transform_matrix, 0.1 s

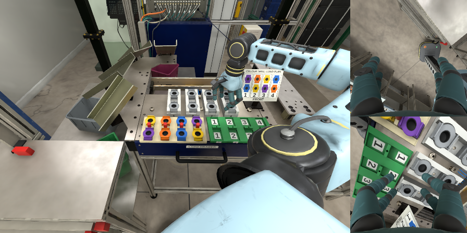R 314 -509 91, 0 1 -100, 97 -23 0, 54, tips 19 -36 131, 19 34 131, -19 34 131, -19 -34 131. L 328 464 448, 0 0 -100, 0 -100 0, 112, tips 19 66 131, 19 -66 131, -19 -66 131, -19 66 131. Base. Head -42 48. Camera 110 -53 504, 50 -45 -74, -67 -74 0
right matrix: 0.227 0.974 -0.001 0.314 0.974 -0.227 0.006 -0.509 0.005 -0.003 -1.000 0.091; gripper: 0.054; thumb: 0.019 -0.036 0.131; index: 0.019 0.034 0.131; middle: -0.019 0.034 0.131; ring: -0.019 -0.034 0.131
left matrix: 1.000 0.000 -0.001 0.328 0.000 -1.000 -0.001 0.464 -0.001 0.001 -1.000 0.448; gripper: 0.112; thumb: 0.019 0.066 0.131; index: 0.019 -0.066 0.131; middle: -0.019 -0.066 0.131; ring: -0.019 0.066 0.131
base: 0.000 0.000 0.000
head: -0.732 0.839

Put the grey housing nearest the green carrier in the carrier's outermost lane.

right matrix: 0.568 0.823 0.000 0.312 0.823 -0.568 0.006 -0.536 0.005 -0.004 -1.000 0.076; gripper: 0.071; thumb: 0.019 -0.044 0.131; index: 0.019 0.044 0.131; middle: -0.019 0.044 0.131; ring: -0.019 -0.044 0.131
left matrix: 1.000 0.000 -0.001 0.328 0.000 -1.000 0.000 0.464 -0.001 0.000 -1.000 0.448
head: -0.730 0.838
